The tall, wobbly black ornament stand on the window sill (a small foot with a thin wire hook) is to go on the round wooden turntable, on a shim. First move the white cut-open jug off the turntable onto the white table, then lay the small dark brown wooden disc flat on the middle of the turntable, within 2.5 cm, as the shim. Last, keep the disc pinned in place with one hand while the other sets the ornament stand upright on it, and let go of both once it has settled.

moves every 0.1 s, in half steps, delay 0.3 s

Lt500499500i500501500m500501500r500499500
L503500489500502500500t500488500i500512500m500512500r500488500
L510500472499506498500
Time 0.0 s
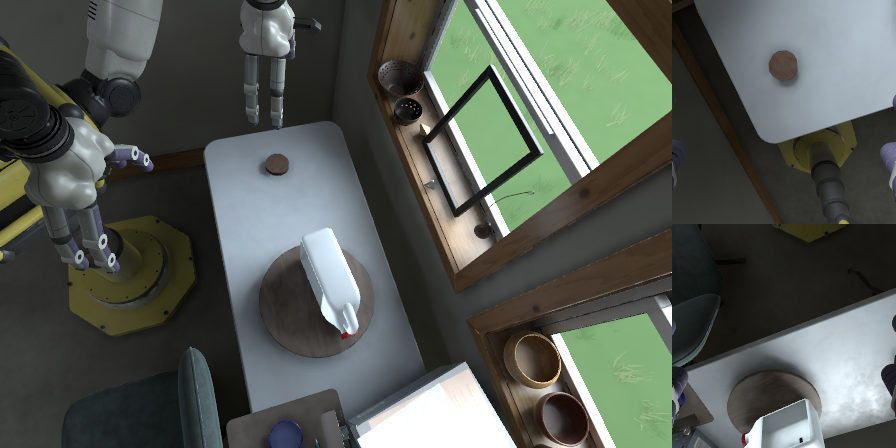C566 R402686337500600500509500600201t529383735i529616735m471616735r471384735e310626267 L476692434500600500491500400202t529617735i529383735m471383735r471617735e406635525

L520500448498512496500t500490500i500511500m500511500r500489500
L525500428497518495500t500494500i500511500m500511500r500489500
L529502414495520496500t500495500i500511500m500511500r500489500
L533500405494522494500t500494500i500511500m500511500r500489500e563504452
L535500401493522492500t500493500i500509500m500509500r500491500e565508451
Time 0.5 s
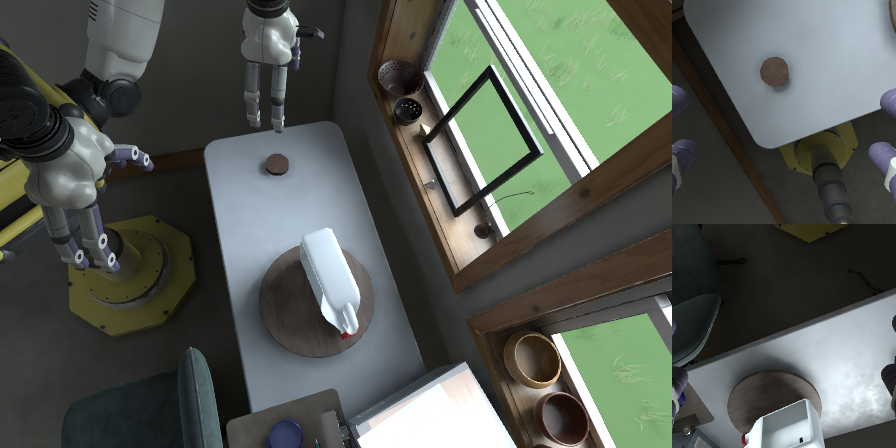C566 R402686337500600500509500600201t529383735i529616735m471616735r471384735e310626268 L480692423502600499482499402178t529603735i529399735m471399735r471601735e411632518

L534502404492522493500t500492500i500504500m500504500r500496500e552502449
L533500401492522493500t500492500i500503500m500503500r500497500e559512450
L534500402492522493500t500500501i500506500m500506500r500494500e555512450
L536502403492522493500t500490502i500523501m500523501r500477501e547508445
L534500402492524493500t500499499i500503500m500503500r500497500e555516445
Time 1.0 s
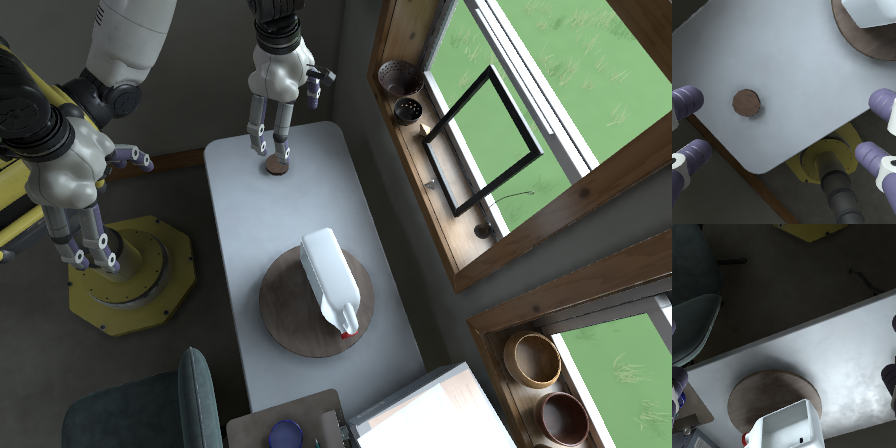C566 R402686337500600500509500600201t529383735i529616735m471616735r471384735e310626268 L489692397506600495462498408155t529591735i529411735m471411735r471589735e427631502

L534500402491524491500t500485499i500514500m500514500r500486500e549516444
L538502402491522491500t500503498i500487499m500487499r500513499e541512441
L534504404492522493500e548522442
L534506402492524493500e546522441
L534516404491524491500t500502500e546530443
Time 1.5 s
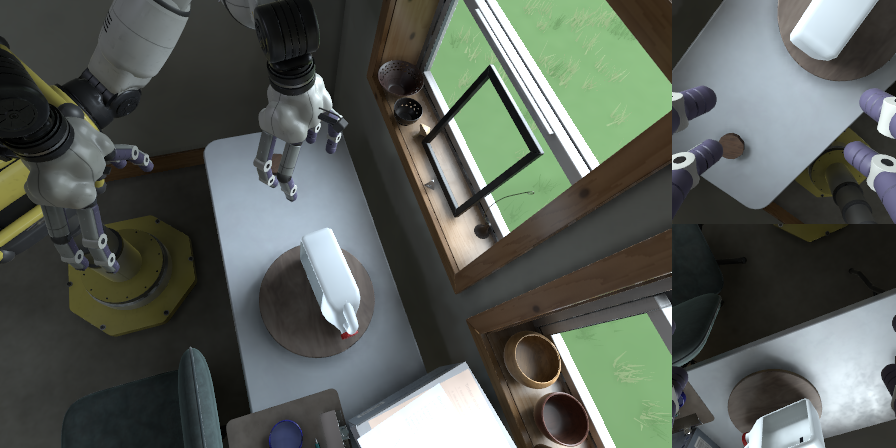C566 R402686337500600500509500600201t529383735i529616735m471616735r471384735e310626268 L499693370509599490442497418130t529581735i529425735m471425735r471575735e441633483

L533522405491524491500e547536447
L535534408491524491500e539532450
L533542414491524491500e530524454
L529552416491526491500e533532460
L529560419491524491500e545550466
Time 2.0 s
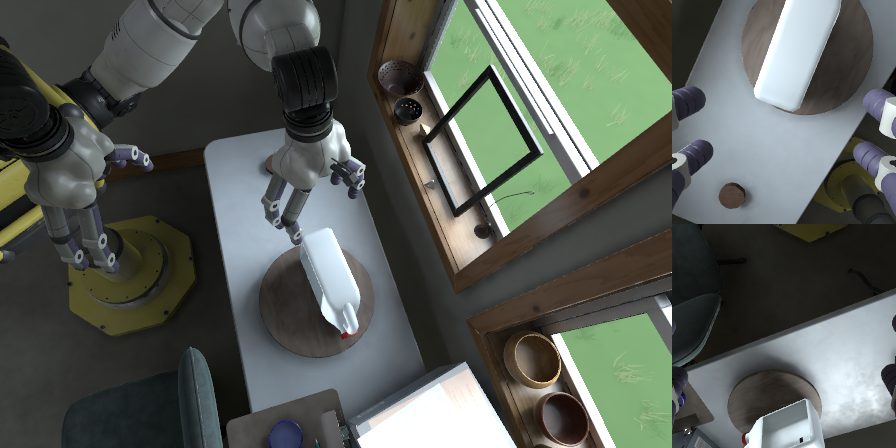C566 R402686337500600500509500600201t529383735i529616735m471616735r471384735e310626268 L507696346511598483426497432150t529588734i529412735m471412735r471588735e451639467

L527564428491522491500e543552474
L525566437491522491500e532542478
L517554452492518493500e520530487
L513540466493512495500e515522494
L507522480495506496500e509512500
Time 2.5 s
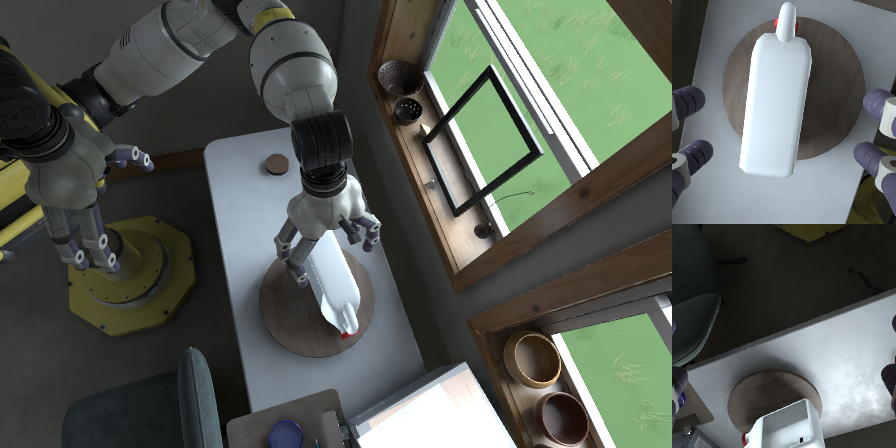C566 R402686337500600500509500600201t529383735i529616735m471616735r471384735e310626268 L516714323512596475412499453150t529588734i529412735m471412735r471588735e463651452

hold
L500498500
L501498502497500499500
Lt500496500i500501500m500501500r500499500
L510508497500502500500t500492500i500511500m500511500r500489500
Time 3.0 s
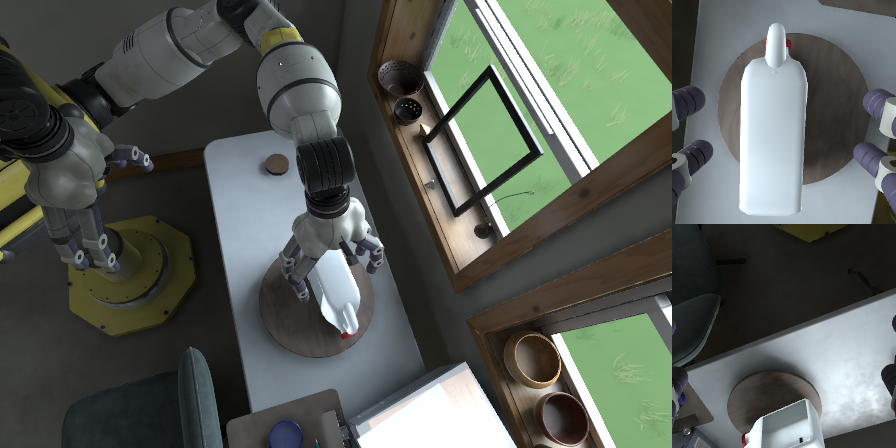C566 R402686337500600500509500600201t529383735i529616735m471616735r471384735e310626267 L517719317513595472409500459150t529588734i529412735m471412735r471588735e465654450

L522518490500504500500t500493500
L527544487498504501500t500498500i500505500m500505500r500495500
L522572490i500503500m500503500r500497500
L512588493499502498500t500500501
L503590496t500497500e520534512
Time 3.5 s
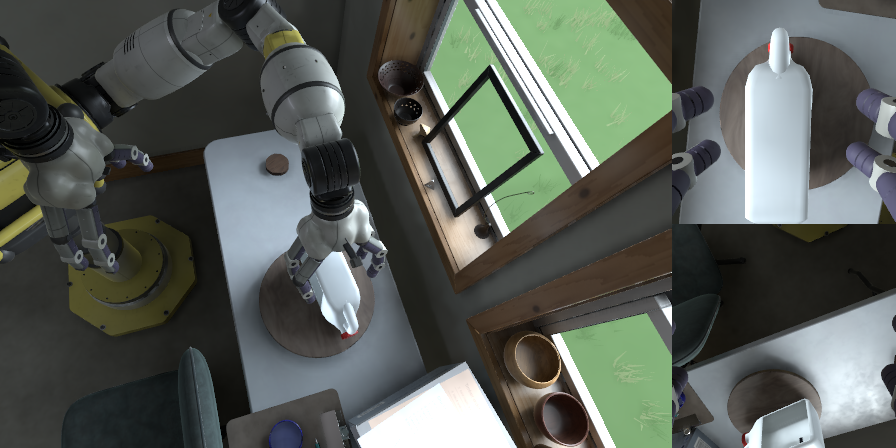C566 R402686337500600500509500600201t529383735i529616735m471616735r471384735e309626267 L521724316512595472408499461134t529581734i529422735m471422735r471578735e467657448

L500576500t500499500
L501556502t500493500i500510500m500510500r500490500
L498528501t500499500i500501500m500501500r500499500
L498510501t500493500i500508500m500508500r500492500
Lt500500499i500495500m500495500r500505500
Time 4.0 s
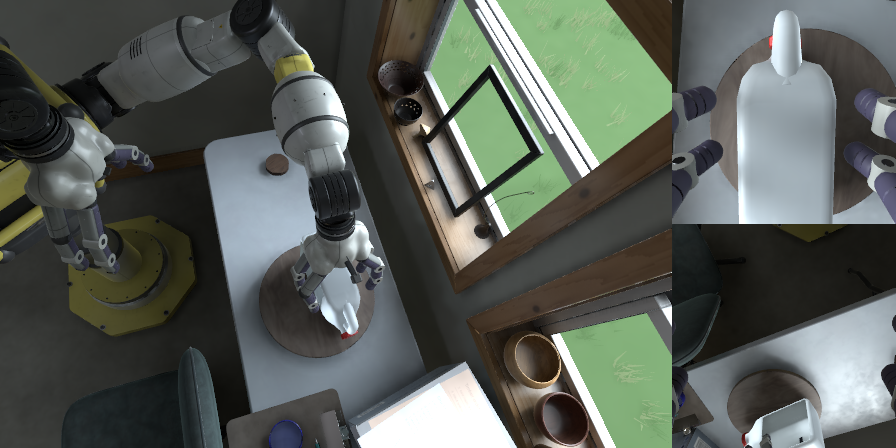C566 R402686337500600500509500600201t529383735i529616735m471616735r471384735e309626267 L523745315512595471408500462128t529579735i529425735m471425735r471575735e471664449

hold
hold
Lt500498500i500501500m500501500r500499500
Lt500487501i500512500m500512500r500488500
hold
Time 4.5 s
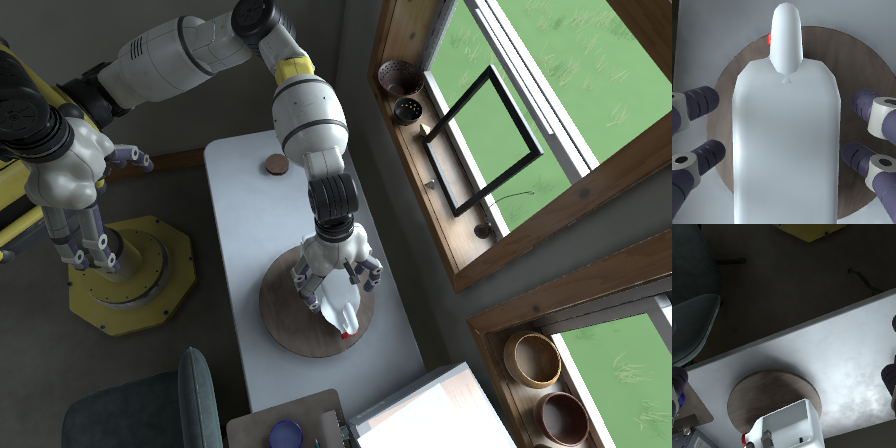C566 R402686337500600500509500600201t529383735i529616735m471616735r471384735e309626267 L523746315512595471408500462126t529576734i529424735m471424735r471576735e471665450

Lt500488500i500512500m500512500r500488500
Lt500489500i500512500m500512500r500488500
Lt500489500i500512500m500512500r500488500
Lt500500499i500501500m500501500r500499500
Lt500497499i500505499m500503499r500497499
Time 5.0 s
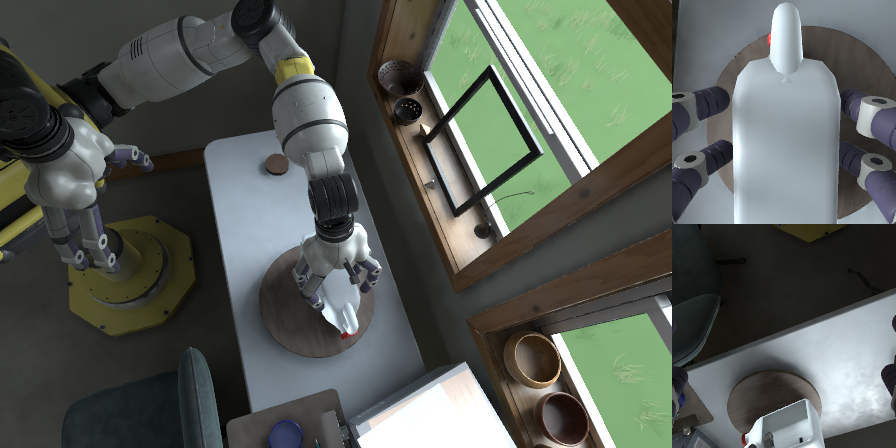C566 R402686337500600500509500600201t529383735i529616735m471616735r471384735e309626267 L523746315512595471408500462095t529560735i529439735m471439735r471561735e471665450

Lt500493498i500510498m500508498r500493498
Lt500490499i500513498m500513498r500488498
Lt500490499m500511499
L500490500t500487499i500513499m500511499r500493500
L500478500r500496500
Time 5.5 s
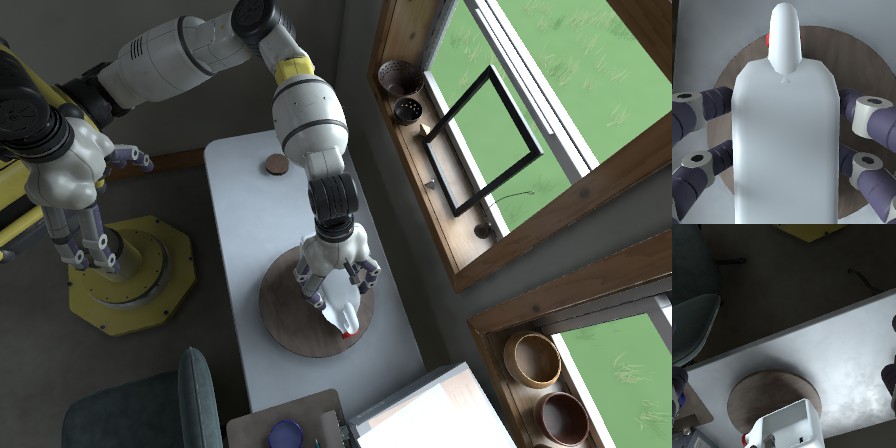C566 R402686337500600500509500600201t529383735i529616735m471616735r471384735e309626267 L523746315512595471408500462089t530558734i529444734m471445734r471550733e471665450

L497470499500498500500i500511499m500509499
L497470499
L500476500
hold
hold
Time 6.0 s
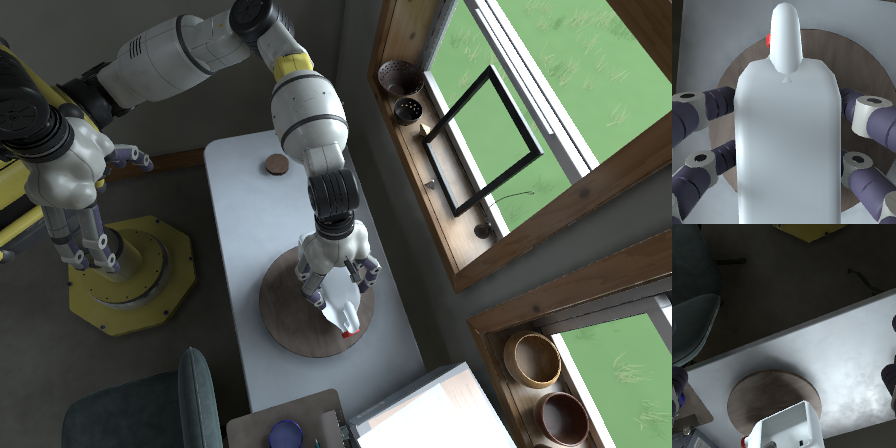C566 R402686337500600500509500600201t529383735i529616735m471616735r471384735e310626267 L523741315512595471408500461088t530559735i529445734m471447734r471543733e470662449

hold
L499500503
L501500518
L506500536
L509500559
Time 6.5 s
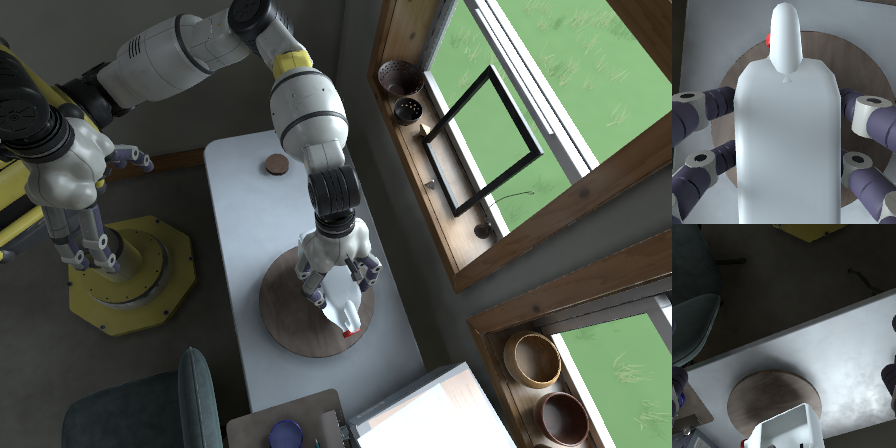C566 R402686337500600500509500600201t529383735i529616735m471616735r471384735e310626267 L523740315512595471408500461088t530559735i529445734m471447734r471543733e470662449

L512498580e504518575
L513498591
L515502599
L514500597
L514500597
